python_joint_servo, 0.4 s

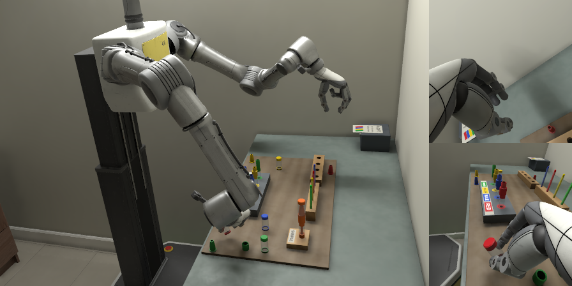R joints 84 63 -144 78 -162 -56 -105, 449 -401 56, -41 26 -87, 47 88 4, 6, tips 16 35 134, 16 67 136, 7 48 69, -11 45 61. L joints 53 17 -35 92 19 -96 49, 740 61 257, 0 0 -100, -100 0 0, 30, tips 15 -28 134, 26 -73 135, 7 -74 135, -11 -44 71. Torso joints 851. Camera 770 -1354 793, -29 86 -42, 95 28 -10
right.servo_j([1.466, 1.099, -2.517, 1.359, -2.819, -0.972, -1.826])
right.gripper.move(0.006)
right.move_thumb(0.016, 0.035, 0.134)
right.move_index(0.016, 0.067, 0.136)
right.move_middle(0.007, 0.048, 0.069)
right.move_ring(-0.011, 0.045, 0.061)
left.servo_j([0.931, 0.295, -0.613, 1.608, 0.337, -1.673, 0.855])
left.gripper.move(0.030)
left.move_thumb(0.015, -0.028, 0.134)
left.move_index(0.026, -0.073, 0.135)
left.move_middle(0.007, -0.074, 0.135)
left.move_ring(-0.011, -0.044, 0.071)
torso.move(0.851)

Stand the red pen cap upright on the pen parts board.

right.servo_j([1.346, 1.010, -2.482, 1.161, -2.795, -1.228, -1.613])
right.gripper.move(0.000)
right.move_thumb(0.015, 0.043, 0.132)
right.move_index(0.018, 0.058, 0.134)
right.move_ring(-0.011, 0.046, 0.061)
left.gripper.move(0.029)
left.move_middle(0.007, -0.073, 0.135)
left.move_ring(-0.011, -0.043, 0.071)
